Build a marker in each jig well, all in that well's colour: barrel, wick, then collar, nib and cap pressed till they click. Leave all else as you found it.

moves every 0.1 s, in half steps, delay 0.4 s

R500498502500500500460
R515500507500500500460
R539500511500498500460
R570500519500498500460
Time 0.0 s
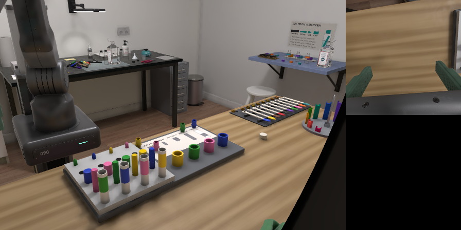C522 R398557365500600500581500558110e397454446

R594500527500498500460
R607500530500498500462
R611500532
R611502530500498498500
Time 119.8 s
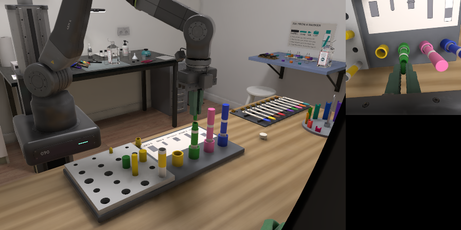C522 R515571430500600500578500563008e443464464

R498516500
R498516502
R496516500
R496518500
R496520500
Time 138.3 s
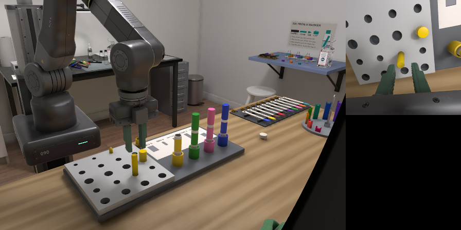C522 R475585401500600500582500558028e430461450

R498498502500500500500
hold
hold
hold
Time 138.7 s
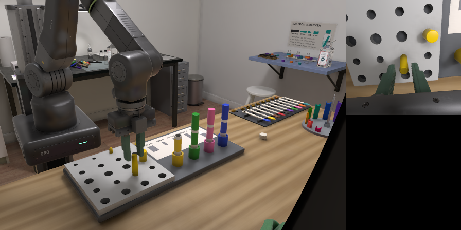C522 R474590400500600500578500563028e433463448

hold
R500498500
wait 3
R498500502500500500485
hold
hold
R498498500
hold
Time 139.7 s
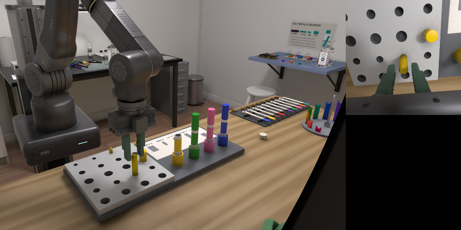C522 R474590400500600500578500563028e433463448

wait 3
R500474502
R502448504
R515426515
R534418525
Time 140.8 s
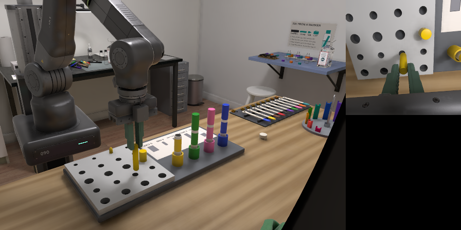C522 R476580401500600500578500563014e428460452

R566460549
R555482542
R538510527
R519528515
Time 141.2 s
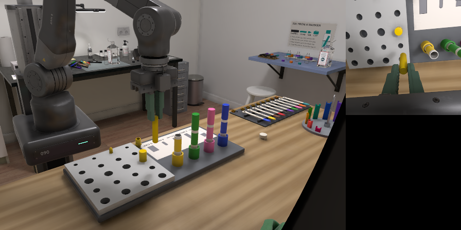C522 R489565411500600499578500563014e427457459

R504524506
hold
hold
hold
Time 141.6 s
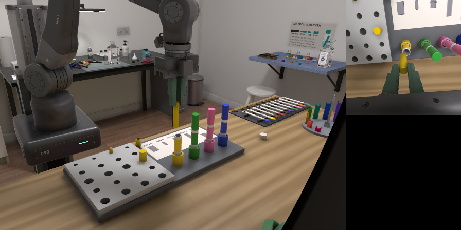C522 R502560420500600499578501563014e431459462

hold
R498506498
R498514498
R498518498
R498520498
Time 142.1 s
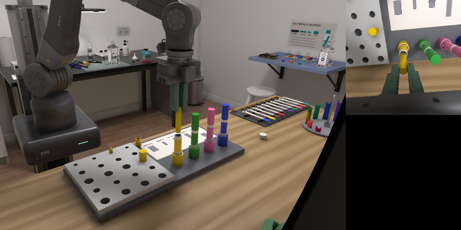C522 R503564420500600500578500563014e433459462

R498534500
R498552500
R498560500
R498554500
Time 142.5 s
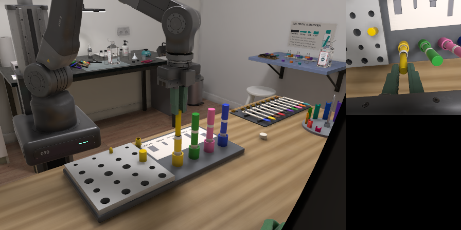C522 R503566420500600500578500563014e434460461

R496540500
R496522500500500500533
hold
R498500500
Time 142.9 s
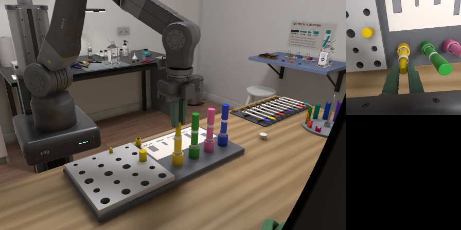C522 R503576420500600500578500563014e439463459

hold
hold
hold
hold
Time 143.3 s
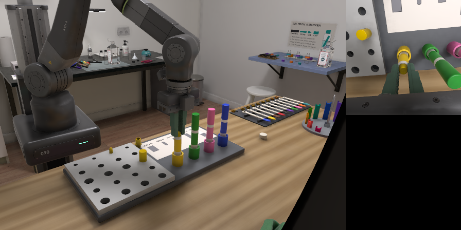C522 R503582420500600500578500563014e442465458

hold
R492480505500500500481
R483462511
R464466527
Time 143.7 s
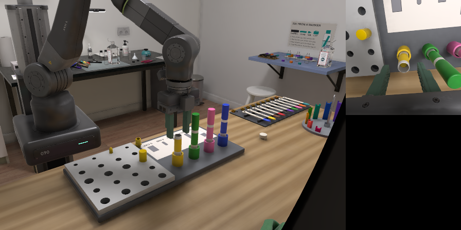C522 R503582420500600500578500563047e443465458

R443484541
R428506552
R420524558
R416534561
R420538560
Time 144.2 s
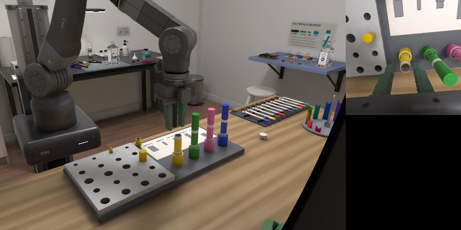C522 R499577423500600500578500563028e437461461

R430548552
R443556541
R464554525
R483544511
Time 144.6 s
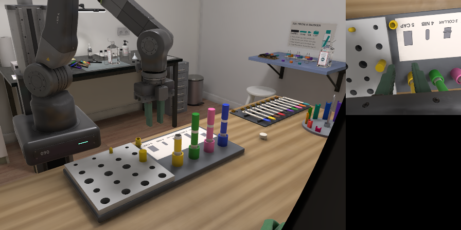C522 R485580433500600500578500563028e427456467

R494524502
R498508500
hold
hold
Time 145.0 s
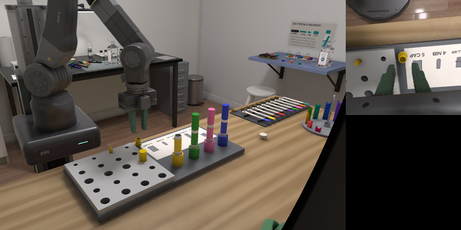C522 R471593444500600500578500563028e428456469

R498516500
R498532500
R500532500
R500522500
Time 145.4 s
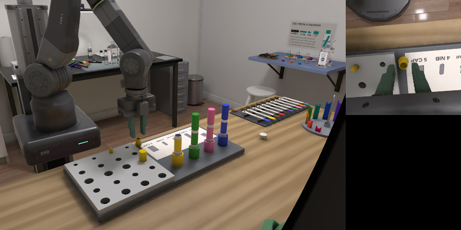C522 R471596444500600500578500563028e431458469

R498510500
hold
hold
R498500500500500500480
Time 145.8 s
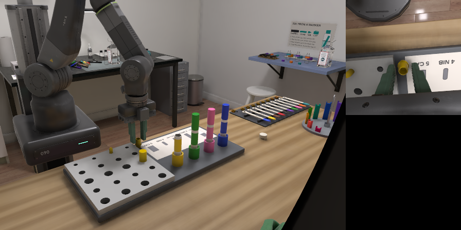C522 R471602444499600500578501563028e436460468

hold
hold
hold
hold
hold
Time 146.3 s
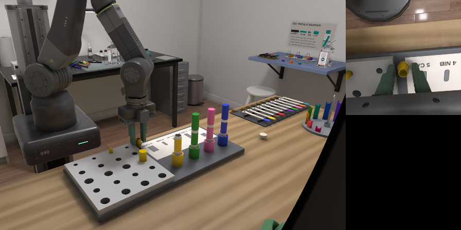C522 R471603444500600500578500563028e437461467

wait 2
R502474496
R509450491
R527432480
R546426466
R562428451
R572438444
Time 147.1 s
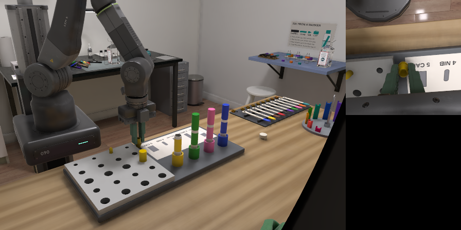C522 R471601444499600500578501563016e436460468

R576444442
R576448444
R570458448500500498500
R559472455
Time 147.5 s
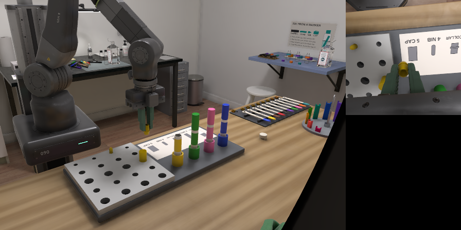C522 R478587438500600500578500563016e428457467

R540498469
R523518482
R510516493
R500506498
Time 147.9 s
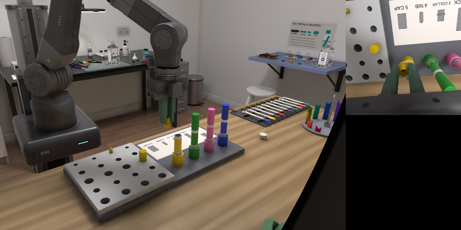C522 R495576426499600500578500563016e434460463

hold
R496498500
hold
hold
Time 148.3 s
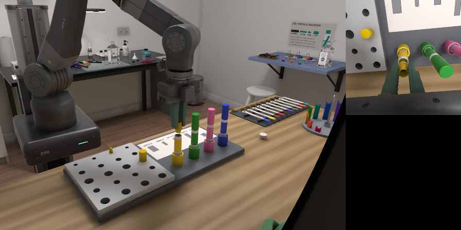C522 R503576420500600500578500563016e439463460

R498506500
R498512500
R498516500
R498516500
R498520500
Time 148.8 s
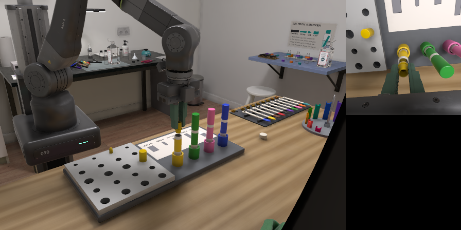C522 R503576420500600500578500563016e439463459

R498524500
R498522500
R496526500
hold
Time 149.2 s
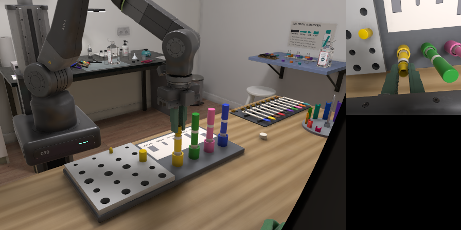C522 R503580420500600500578500563016e441464459

hold
R496532502
R496536502
R496536500
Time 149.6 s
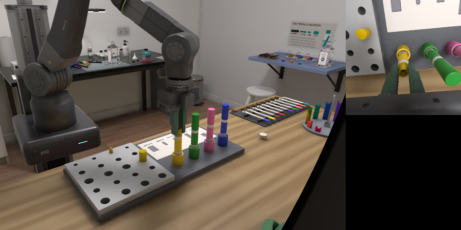C522 R503581420501600500578500563016e442464458

hold
hold
R498516502
R498502502500500502533
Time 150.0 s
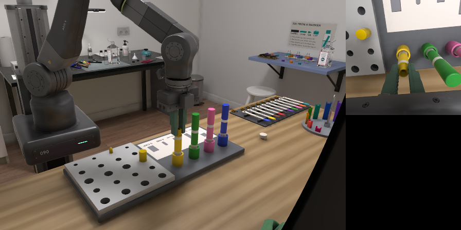C522 R503582420501600499578499563016e442465458

R498498500500500502500
hold
hold
hold
hold
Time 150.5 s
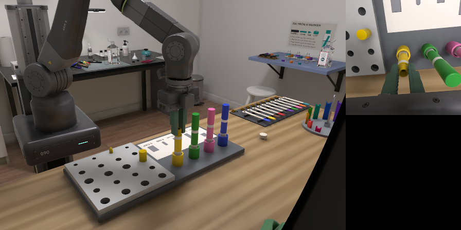C522 R503581420500600500578500563016e442465459

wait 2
R496474500
R490452501500500500473
R472450504
R452462508
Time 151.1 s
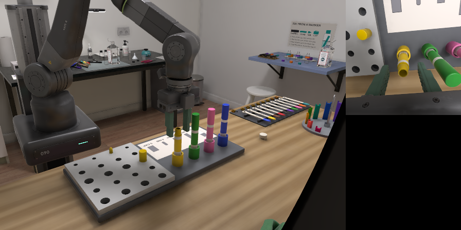C522 R503581420500600500578500563049e442464459

R427484512
R407508515
R397526516
R395536516
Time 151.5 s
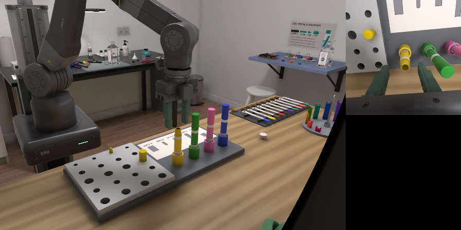C522 R500574420500600500578500563047e437461460

R395542516
R399544516
R407552515
R419562512500500500500
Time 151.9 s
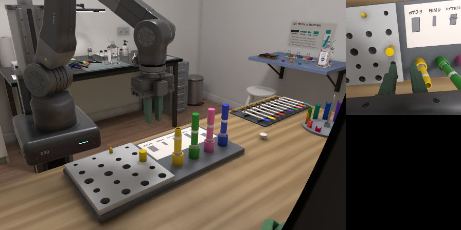C522 R482575423500600500578500563022e425456463

R438570509
R460572505
R482560503
R494542500
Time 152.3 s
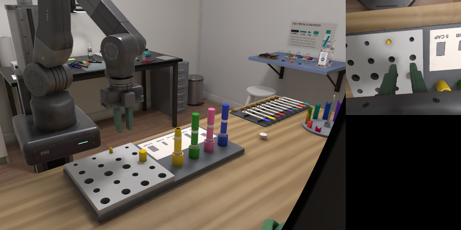C522 R461585427500600500578500563022e418454464

R498522500
hold
hold
hold
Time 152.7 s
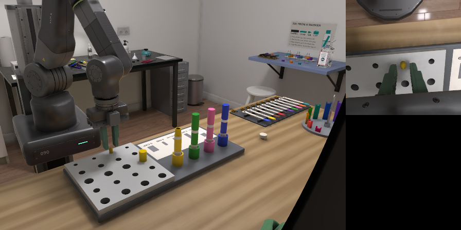C522 R452599428500600500578500563022e426457459

R500498500500500500478
hold
hold
hold
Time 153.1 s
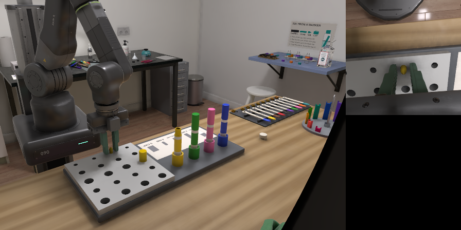C522 R452602428500600500578500563022e429459457

hold
hold
hold
hold
R500474500
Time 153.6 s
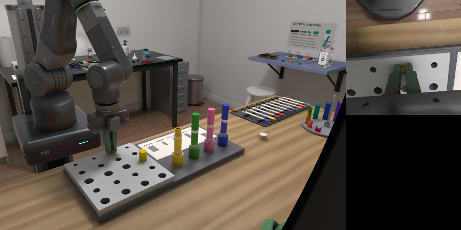C522 R452602428500600500578500563008e429459457

R504448500
R524428496
R548422492
R575428488
R591438487
R599446484
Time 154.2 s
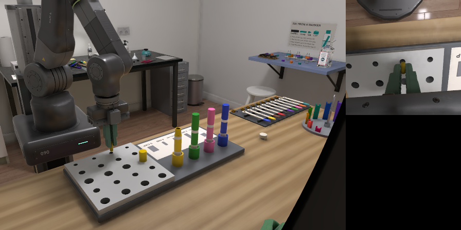C522 R453595428500600500578500563007e424456460

R601450484
R601452484
R599452484
R591460485
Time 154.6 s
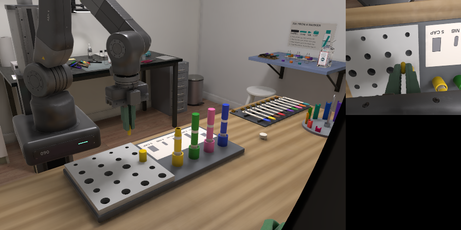C522 R470580425500600500578500563007e419454464

R581472488
R556498492
R532520496
R512518497
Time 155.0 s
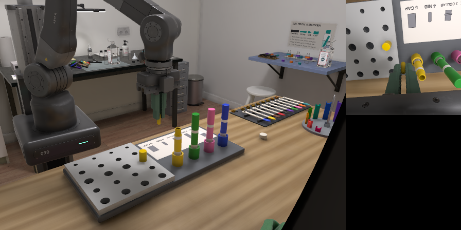C522 R492569422499600500578500563007e427457463

hold
R496500500
hold
hold
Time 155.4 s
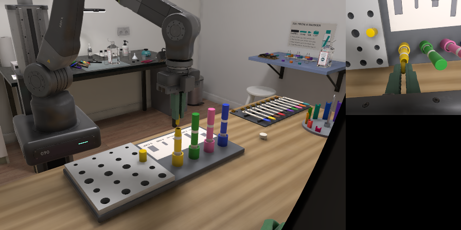C522 R503570420499600500578500563007e436461461

hold
R496498500
hold
hold
hold
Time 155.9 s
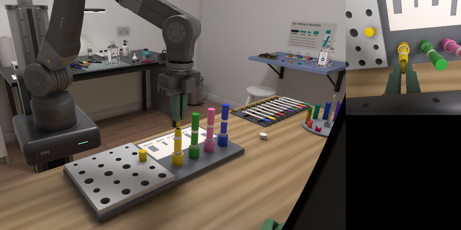C522 R503571420500600500578500563008e437461460

R498504500
R498512500
R498516500
R498516500
R496516502
R496518502
R498520500
